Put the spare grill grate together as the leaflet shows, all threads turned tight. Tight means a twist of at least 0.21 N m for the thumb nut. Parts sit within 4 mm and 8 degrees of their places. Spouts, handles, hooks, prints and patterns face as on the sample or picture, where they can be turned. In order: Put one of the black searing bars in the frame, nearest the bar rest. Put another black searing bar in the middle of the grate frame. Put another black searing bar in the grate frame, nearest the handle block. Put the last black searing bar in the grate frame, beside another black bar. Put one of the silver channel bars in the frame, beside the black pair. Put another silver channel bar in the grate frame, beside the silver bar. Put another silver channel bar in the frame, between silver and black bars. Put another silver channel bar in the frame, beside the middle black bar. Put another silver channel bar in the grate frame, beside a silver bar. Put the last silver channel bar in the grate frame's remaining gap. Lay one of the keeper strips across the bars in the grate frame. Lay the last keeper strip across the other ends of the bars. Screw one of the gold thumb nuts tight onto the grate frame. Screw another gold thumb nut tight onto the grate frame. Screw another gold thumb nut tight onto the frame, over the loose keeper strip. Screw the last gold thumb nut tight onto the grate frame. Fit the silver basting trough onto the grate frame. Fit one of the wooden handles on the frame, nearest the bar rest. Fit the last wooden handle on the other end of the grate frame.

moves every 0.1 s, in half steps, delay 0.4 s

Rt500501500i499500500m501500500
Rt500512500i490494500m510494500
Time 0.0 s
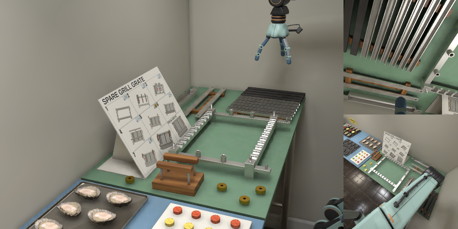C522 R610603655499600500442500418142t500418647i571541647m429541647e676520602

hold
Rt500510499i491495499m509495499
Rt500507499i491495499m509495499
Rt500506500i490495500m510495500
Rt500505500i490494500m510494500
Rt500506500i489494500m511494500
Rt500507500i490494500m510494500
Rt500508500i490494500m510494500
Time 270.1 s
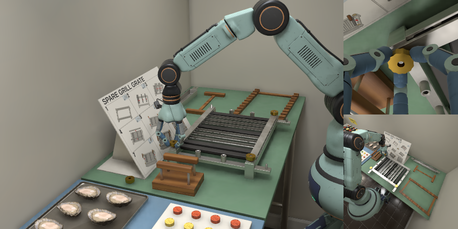C522 R496646545500600500599500512024t500480646i517510646m483510646e572542537

R500504500500412500500t500496500i503501500m497502500
R500504500500392500500t500496500i504501500m497502500
R500502500500388500500i503501500
R500500500500390500500i501500500m498502500
R500500500500390500500t500499500i501500500
R500500500500390500500t500499500
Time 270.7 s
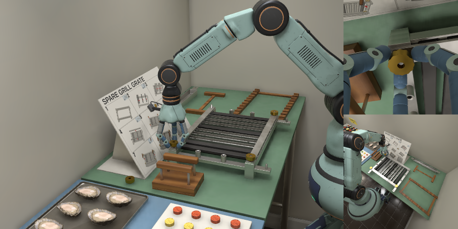C522 R496647545500600500579500562031t500477646i520512646m480511647e572543537

R500500500500390500500i501501500
R500500500498390499500t500499500
R500500500498388499500
R500500500499390502500
R500500500499390502500
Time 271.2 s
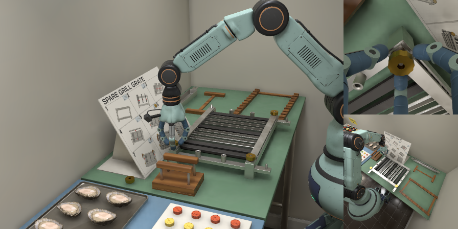C522 R496647545500600500487500599035t500475646i522512646m478513647e572543537

R500500500500390500500
R500500500500390500500
R500500500500390500500
R500500500500388500500
R500500500500390500500
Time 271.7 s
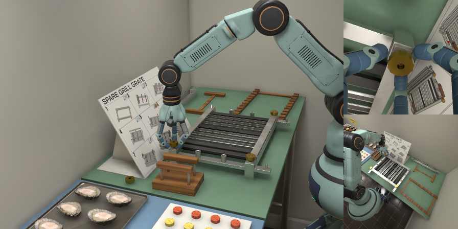C522 R496647545500600500407500537036t500474646i522513646m478513647e572542537

R500500500500390500500
R500500500500390500500
R500500500500390500500
R500500500500388500500
R500500500500388500500
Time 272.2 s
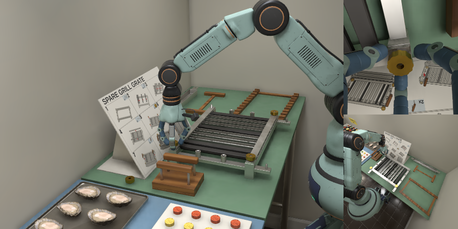C522 R496647545499600500421500439036t500474646i522513646m478513647e572542537

R500500500500390500500
R500500500500390500500
R500500500500390500500
R500500500500390500500
R500500500500390500500
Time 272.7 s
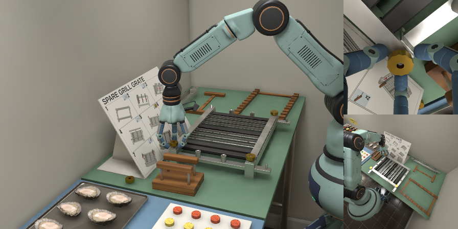C522 R496647545500600500513500401036t500474646i522513646m478513647e572542537

R500500500500396500500
R500500500500434500500
R500500500500478500500
hold
hold
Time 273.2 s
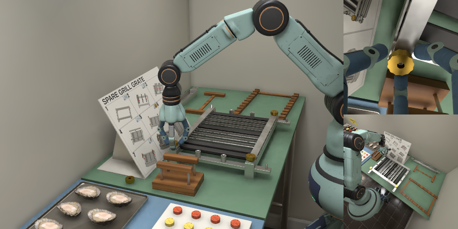C522 R496647545500600500592500460036t500474646i522513646m478513647e572543537

R500496500500502500500t500505500i497498500m505497500
R500494500
R500496500500502500500t500505500i497498501m505497500
R500498500t500505500i497498500m505497499
R500498500500502500500t500500499i496498500m501499499
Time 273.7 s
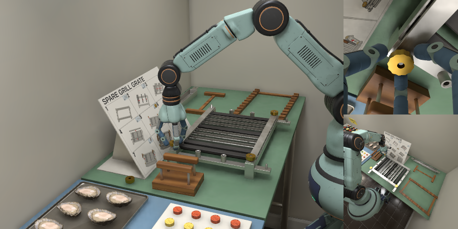C522 R496646545500600500595500469034t500475647i522513646m479513647e572543537

R500500500500510500500t500501499i499499499m502498499
R500500500500548500500t500507497i492496496m509495496
R500500500500588500500t500512496i487493494m514491493
R500500500500604500500
R500500500500612500500i487493494m514491493
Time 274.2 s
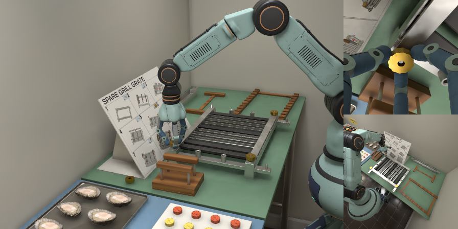C522 R496646545500600500594500465027t500478647i519511647m482511647e572542537

R500500500500610500500t500512495i485492493m515490492
R500500500501610498500t500514493i483492491m517489490
R501500498501612498500t500515493i482491491m517488490
R501500498500610500500i483491491
R501498498500610500500
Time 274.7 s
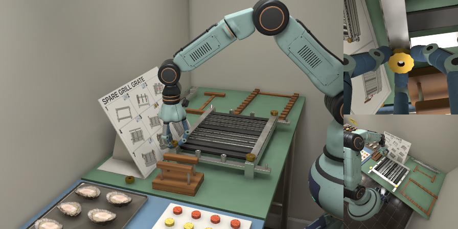C522 R496646545500600500527500404024t500480647i518510646m484510647e572542537

R501498498500612500500
R501500498500612500500
R501498498500612500500
R501498498500610500500
R500500497500612500500
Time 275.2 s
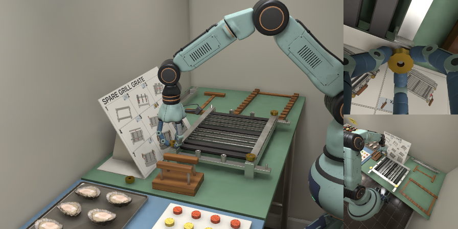C522 R496646545500600500431500428023t500480646i517510646m483509647e572542537

R500500497500612500500
R500498497500610500500
R498498499500612500500
R498500499500612500500
R500500497500612500500
